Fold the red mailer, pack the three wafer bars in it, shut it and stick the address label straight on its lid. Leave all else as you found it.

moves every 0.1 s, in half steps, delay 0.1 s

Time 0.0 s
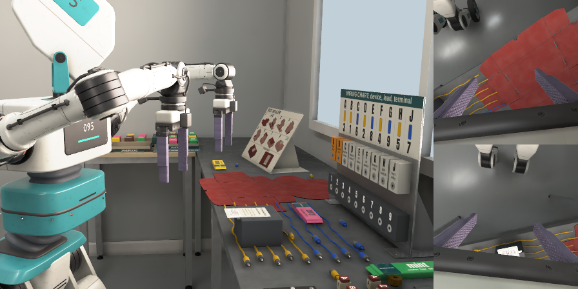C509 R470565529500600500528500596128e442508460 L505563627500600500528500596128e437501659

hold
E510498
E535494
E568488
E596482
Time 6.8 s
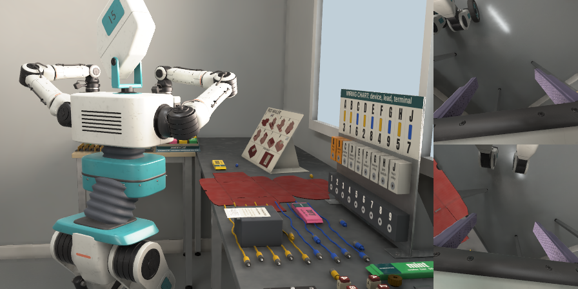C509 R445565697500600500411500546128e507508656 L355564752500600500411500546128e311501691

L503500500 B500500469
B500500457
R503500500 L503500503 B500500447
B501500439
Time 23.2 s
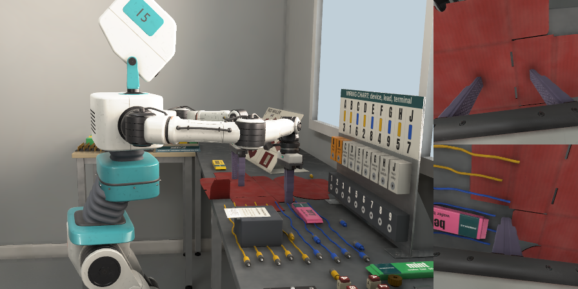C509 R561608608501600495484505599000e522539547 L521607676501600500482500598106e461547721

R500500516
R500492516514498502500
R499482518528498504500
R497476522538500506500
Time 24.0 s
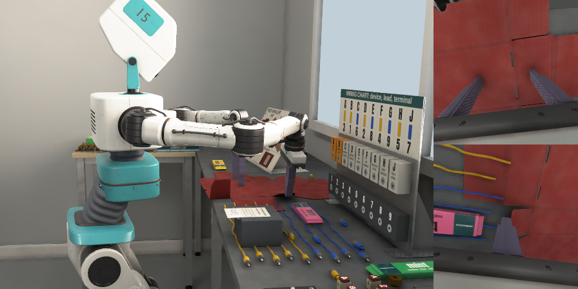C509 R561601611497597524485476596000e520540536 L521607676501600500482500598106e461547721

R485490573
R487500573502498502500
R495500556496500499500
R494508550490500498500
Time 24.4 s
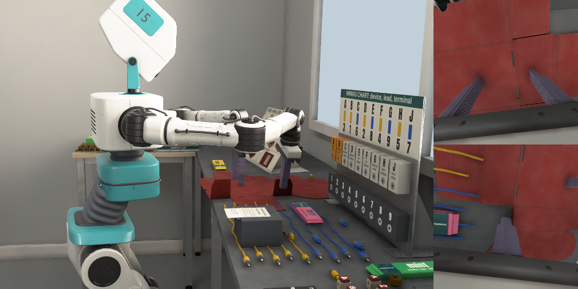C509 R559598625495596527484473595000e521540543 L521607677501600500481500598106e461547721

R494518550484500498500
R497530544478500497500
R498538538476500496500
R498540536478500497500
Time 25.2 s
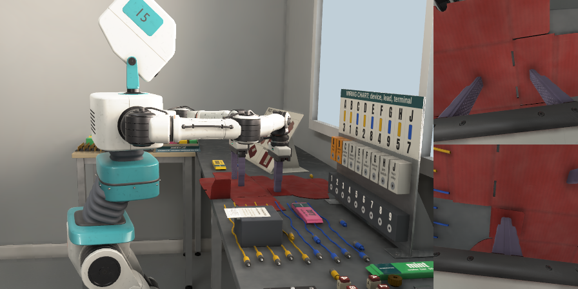C509 R556606639500600502484498599000e521539571 L521607677501600500481500598106e461547721

R505434483506502501510 L500528498500500502494
R496418471506512503508 L503492505
R483428477505524505525 L509454518500498500463
R467452491505550509500 L524446540503494496500
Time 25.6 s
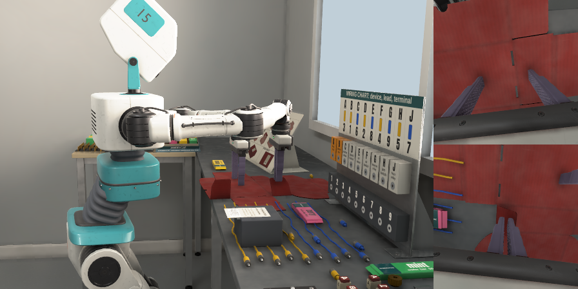C509 R555593635499600505490494599010e522534566 L522606677499600500481500598090e461546721

R453474503504572511534 L533466560503490496460
R446492510506580515500 L541486573503488496469
R446498512506582515540e500496472 L545492576503488496460
R444498512506584515520 L543494573503488494500
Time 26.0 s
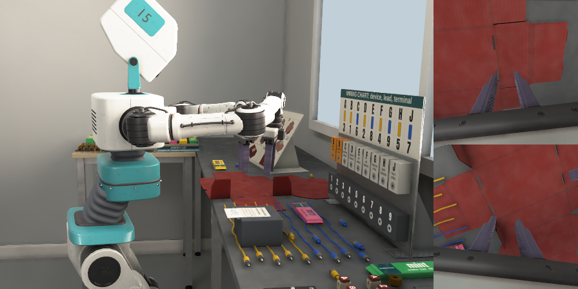C509 R545587636494599511542492591053e523531559 L529599691502600502474499596028e461541722

R443498514506584513521 L545498574505488495483
R448506512506582513500 L555514575505492497500
R454522509506580515523 L561530566502496498500
R465556505506570513500 L540526541
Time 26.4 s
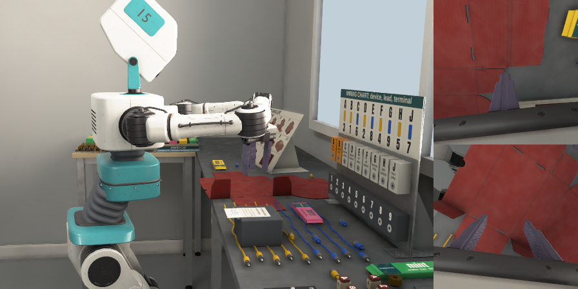C509 R533588638495598519587495549093e522531553 L540600707504600504467498594000e463540720

R473580502504556511500 L514512514
R484556502503532507500
R494520499
hold
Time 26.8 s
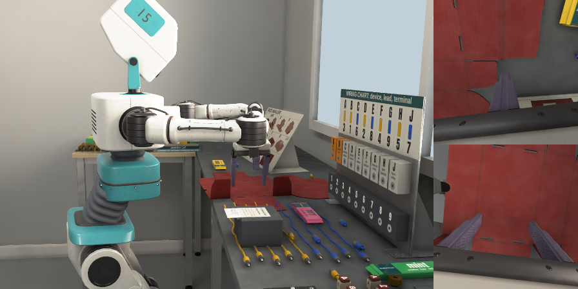C509 R528600639496597524599500517106e522537548 L543602711504600504467497594000e466540716

hold
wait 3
R498498498
hold
hold
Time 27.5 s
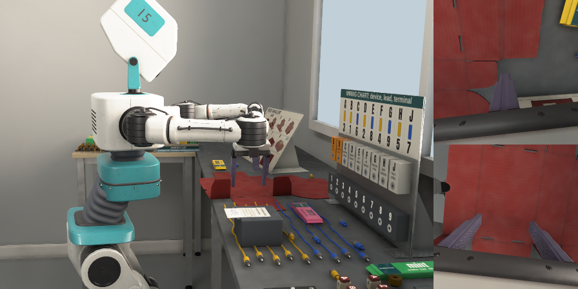C509 R528600638496597523599500517106e522537548 L543602711504600504466497594000e466540716

hold
R501522506500498500500 L496514499500498502500
R500546510500496500500 L492526499499498506500
R501556508 L490532498499498508500
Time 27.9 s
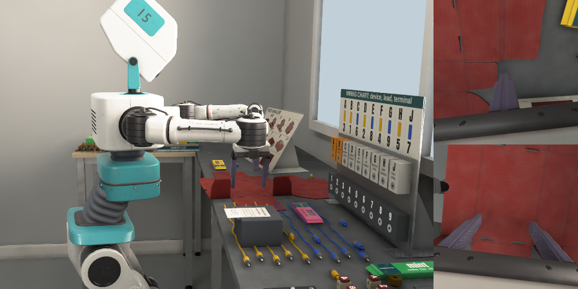C509 R528603639496597523598500518106e522538548 L543604711503600504466497594000e466541716

R502548502 L492528497499496506500
R500536498 L495518491
L502512486500500502500
L505506483
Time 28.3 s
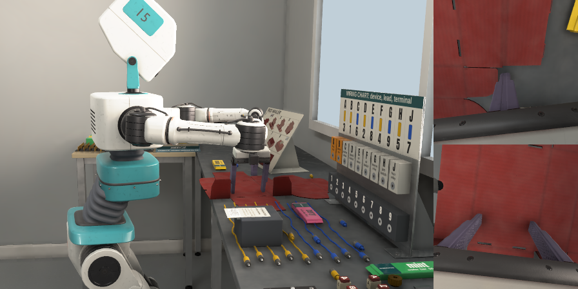C509 R528607640495597524598500519106e522541549 L541608710500600504464496593000e467543714

L507506479
L506502487
L506496489496500499500
L506486489486500498500
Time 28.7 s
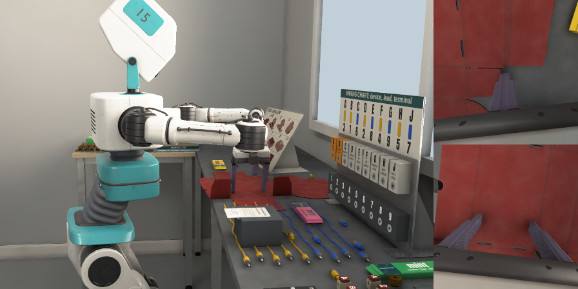C509 R528607640495597524598500519106e522541549 L541608708499600505464495593000e468543713

L506478487474502496500
L507476483464502495500
L508476477459500492500
L509478469465500493500
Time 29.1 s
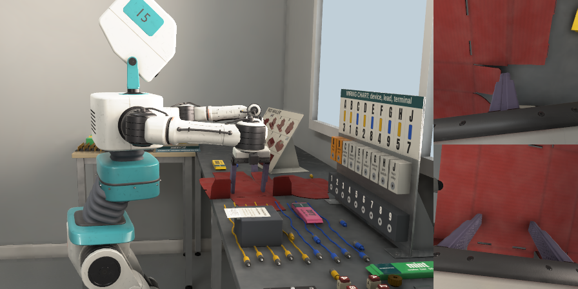C509 R528607640495597524598500519106e522541549 L541603707503599486464514592000e466542716

L513478457474502496500
L515482444
L517488430494506499500
L515494442500512498500
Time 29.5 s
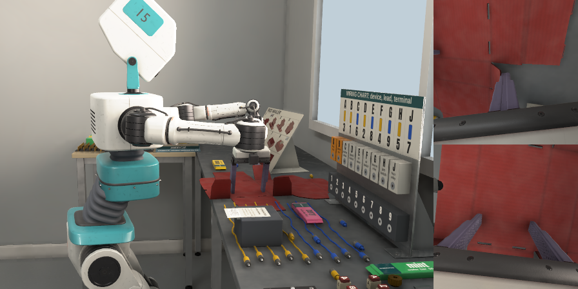C509 R528607640495597524598500519106e522541549 L543598698505596472466528590000e465542717

L514498448505518497500
L514508450513518496500
L514518451516516498500
L512530459520510501500
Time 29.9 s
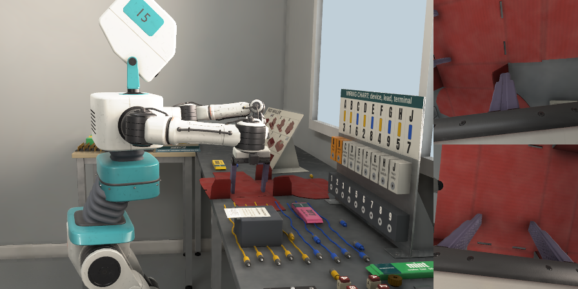C509 R528607640495597524598500519106e522541549 L546598687505597478478522595000e468542712

L512538463522504503500
L511540465521502505500
L509538467517500505500
L507524479510500502500
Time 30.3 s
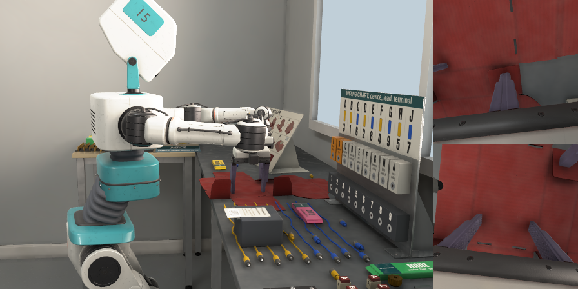C509 R528607640495597524598500519106e522541549 L547605678501600494481506598000e474542702

L505504497
L500462512
L491418529496500501500
L463410543496500499500
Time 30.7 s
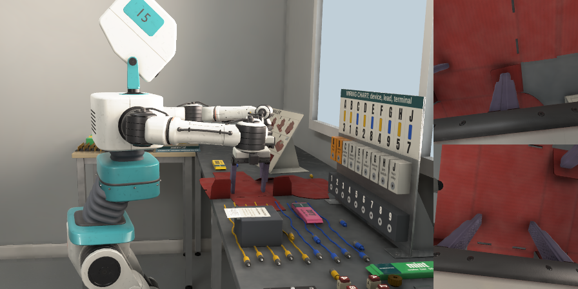C509 R528607640495597524598500519106e522541549 L547600679501600497481503598000e475540700

L432436544
L405472542
Re498514498 L389500540500500502500e422524599
L384522545503500505500
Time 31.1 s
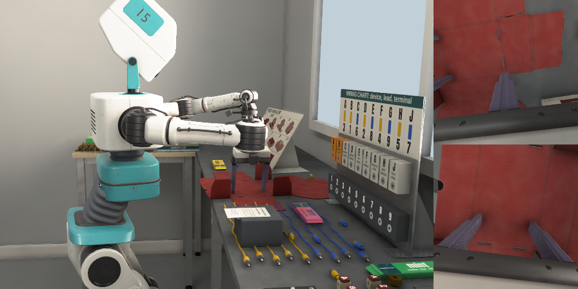C509 R528607640495597524598500519106e522541549 L530588688502600496481504598000e464536718

L387532549507500505500
L389538552507500505500
L389540550507500505500
L391548538
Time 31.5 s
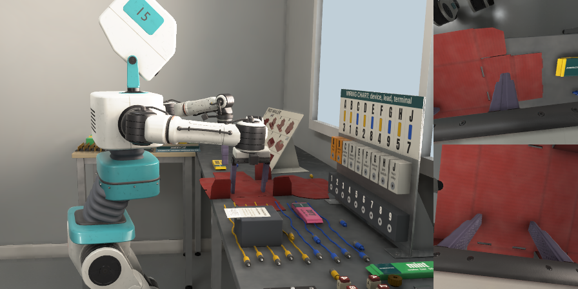C509 R528607640495597524598500519106e522541549 L505594698501600501481499598000e445541735

L400552521503500505500
L438536509
L479516503
hold
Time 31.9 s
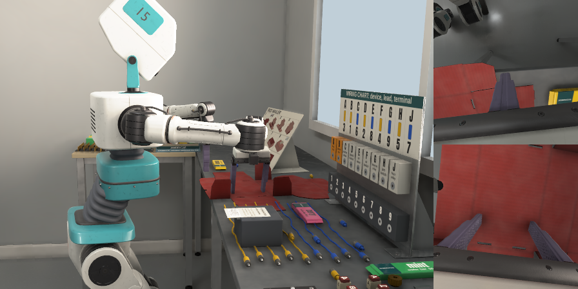C509 R528607640495597524598500519106e522541549 L488602701500600504482496598000e429545743

hold
L504502501
hold
L506502501
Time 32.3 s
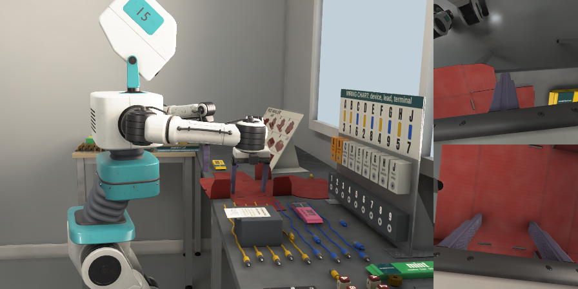C509 R528607640495597524598500519106e522541549 L488602701499600504482496598000e429545743

L508504503
hold
hold
hold
L505516497
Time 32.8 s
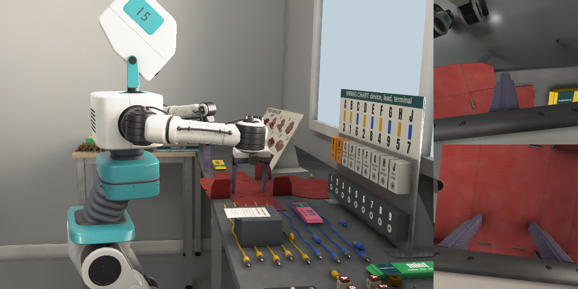C509 R528607640495597524598500519106e522541549 L489602702499600504482496598000e429545743

L505530495
L505534493
L507530491
L508520489
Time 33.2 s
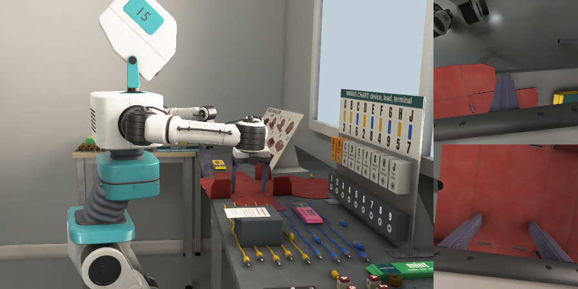C509 R528607640495597524598500519106e522541549 L489607701499600504481496598000e430547742

L506510485
L507508479
L508506477
L504504484
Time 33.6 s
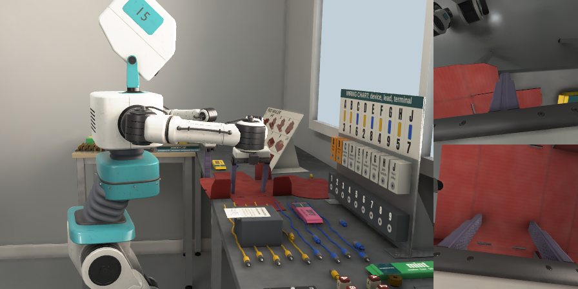C509 R528607640495597524598500519106e522541549 L490608698499600504481495598000e432547741

L504498488494500499500
L504488488484502498500
L506480487474502496500
L507478483465500493500
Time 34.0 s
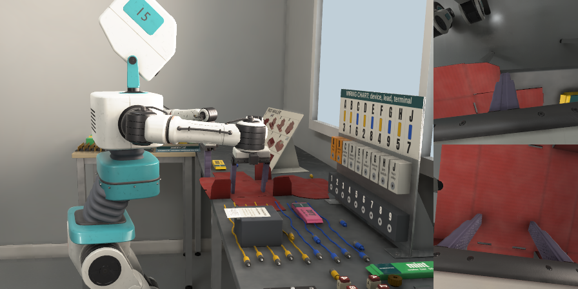C509 R528607640495597524598500519106e522541549 L490607698500600501481499598000e431547742

L508476477459500492500
L509476467464502495500
L511478457474502496500
L513482443484502498500
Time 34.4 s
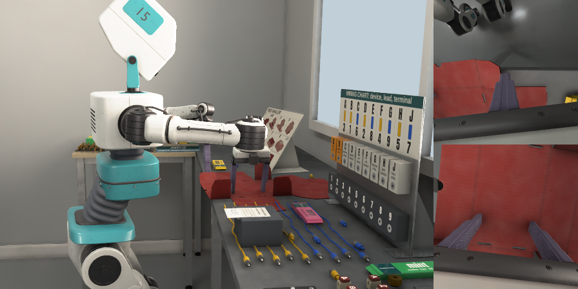C509 R528607640495597523598500519106e522541549 L490601696504597478481522596000e422547745

L517488432
L518500422496502499500
L515502442504500501500
L512508451510500502500e551494482
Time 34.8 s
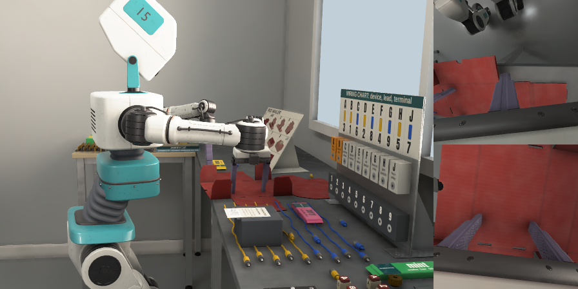C509 R529607639495597524598500519106e522541549 L493598683505596473483528595000e428548743

L511518455516500502500
L510528459519500505500
L510536463521500505500
L509540465519500505500
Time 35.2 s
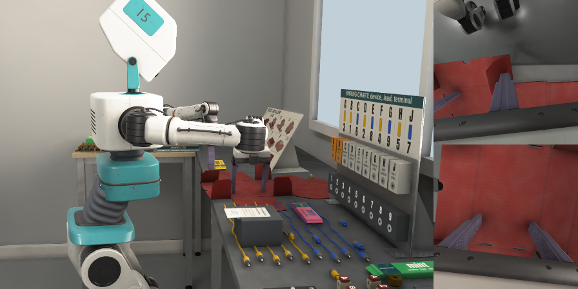C509 R529607639495597524598500519106e522542549 L494601673503599484482516597000e441547737

L509536467516500502500
L505522481510500502500
L503506492
L501472504
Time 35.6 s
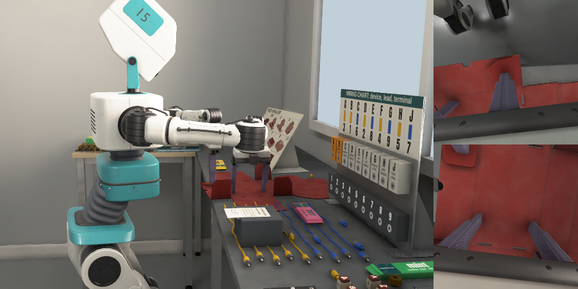C509 R529607639495597523598500519106e522541549 L495606668501600498481502598000e451548730

L498432516494498501510
L489418521496488501507
L482430511498474502518
L477458494500452502500
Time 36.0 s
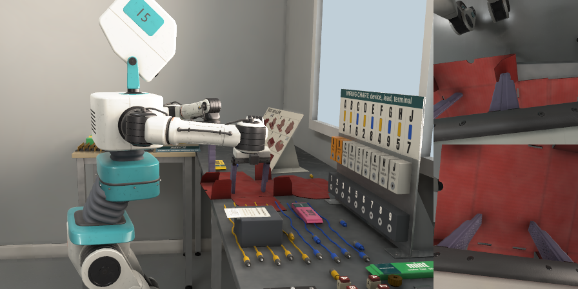C509 R529607639495597524598500519106e522542549 L494594670501600496478504597000e450542732

L472482482501434504531
L468496473501426504500e509470495
L466502469503422505540e509460493
Re500506500 L464506468503422507522
